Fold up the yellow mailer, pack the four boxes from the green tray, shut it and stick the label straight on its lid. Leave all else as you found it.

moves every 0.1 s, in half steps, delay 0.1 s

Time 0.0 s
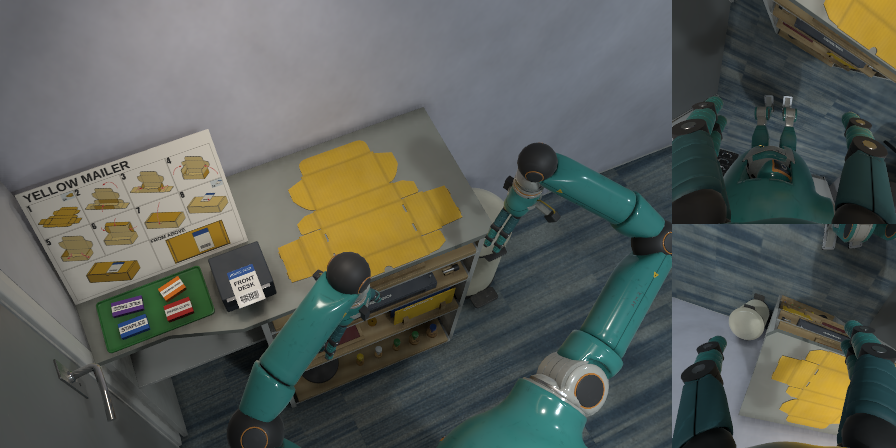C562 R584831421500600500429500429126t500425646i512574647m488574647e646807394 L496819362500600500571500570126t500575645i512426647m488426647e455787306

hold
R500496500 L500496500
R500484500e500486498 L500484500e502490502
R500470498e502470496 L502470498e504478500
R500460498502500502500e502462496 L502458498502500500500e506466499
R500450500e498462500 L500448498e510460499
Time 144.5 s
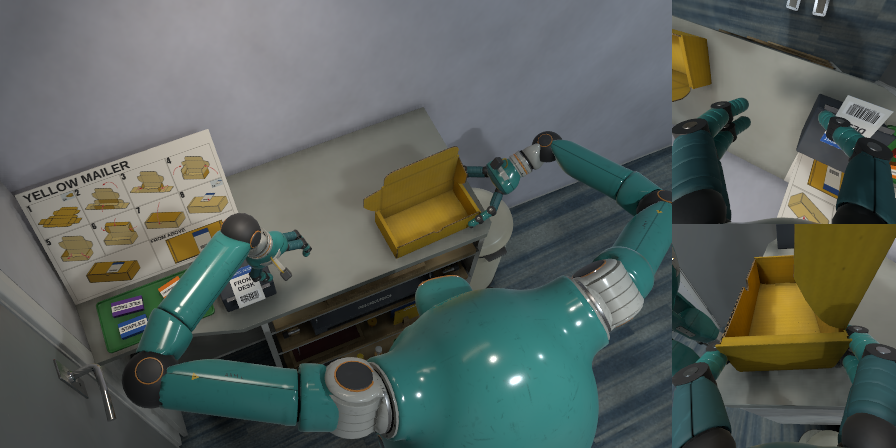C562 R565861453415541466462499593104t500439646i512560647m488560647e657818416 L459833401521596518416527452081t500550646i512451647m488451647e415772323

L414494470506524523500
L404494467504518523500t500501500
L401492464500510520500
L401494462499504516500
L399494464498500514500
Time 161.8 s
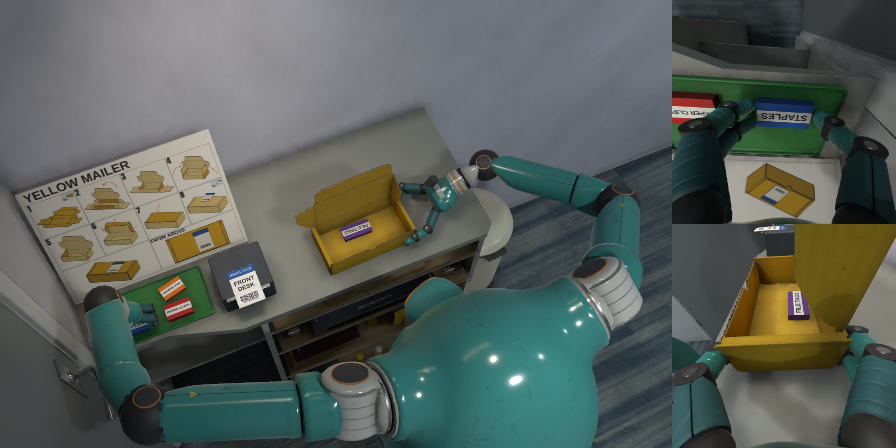C562 R527861444414540468464499593104t500439646i512560647m488560647e639825424 L375862381493598516407499464061t500541646i512462647m488463647e414777312

Lt500495500i500501500m500505500
Lt500500499m500505500
Lt500498499i500502500m500501500
Lt500494499i500506499m500503499
Li500505499
Li500505499m500504499
Lt500494500i500505500m500504500
Li500506499
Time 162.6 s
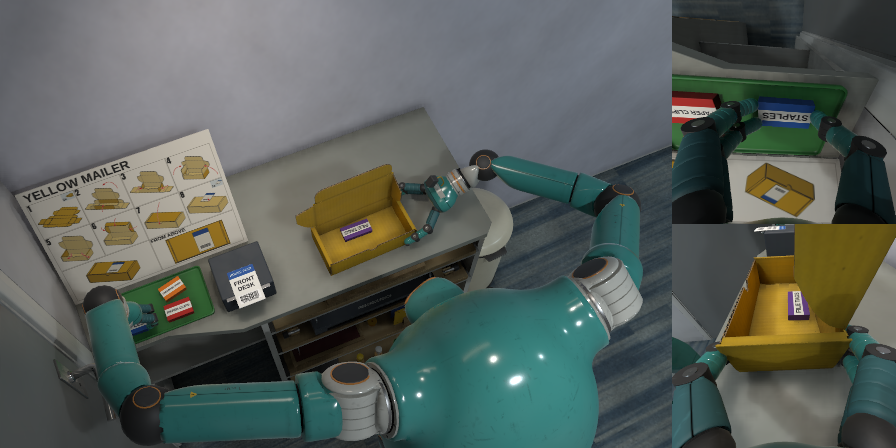C562 R527861444414540468464499593104t500439646i512560647m488560647e639825424 L375862381493598516407499464053t500537645i512465647m488469646e414777312

Lt500494499
L500498500
L501474496t500494499i500506499m500503499
L504446495i500506500m500504500
L515426497t500495500i500505500m500505500
L534424502t500495500i500505500m500505500
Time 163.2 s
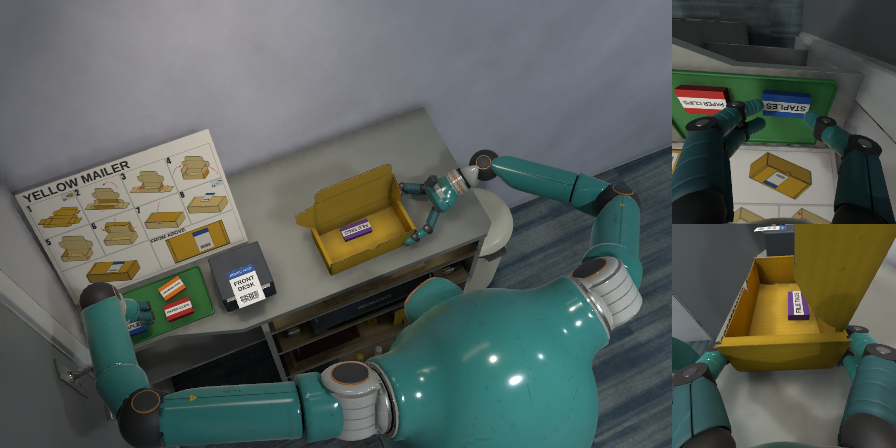C562 R527861444414540468464499593104t500439646i512560647m488560647e639825424 L376852380493598516407499464040t500530644i512472646m488473646e415772308

L555442509t500497501i500503501m500504501
L541472510t500497501i500503501m500504501
L515496504t500497501i500504501m500504501
Lt500496500i500505500m500505500
R500500500 L500500500500500500500t500495500i500505500m500506500
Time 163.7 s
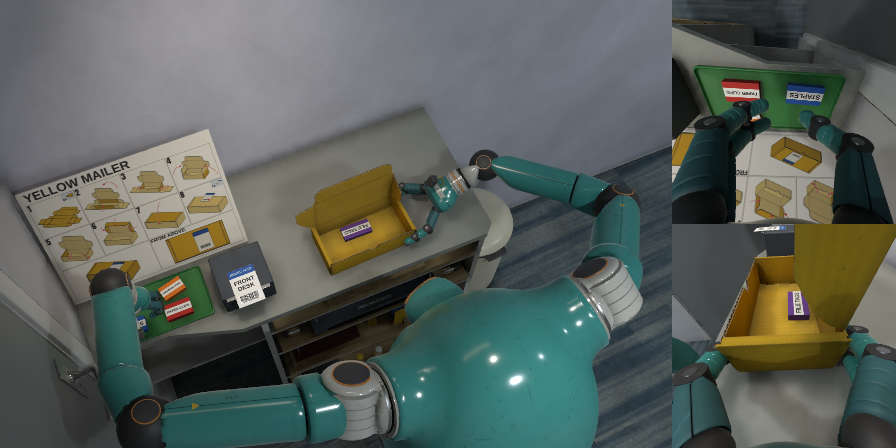C562 R527861444414540468464499593104t500439646i512560647m488560647e639825424 L384845382493598516407499464029t500524645i512477647m488479647e416768305

Lt500495500i500505500m500506500
Lt500495500i500505500m500506500
Lt500495500i500505500m500506500
Lt500495500i500505500m500506500
Lt500495500i500505500m500506500
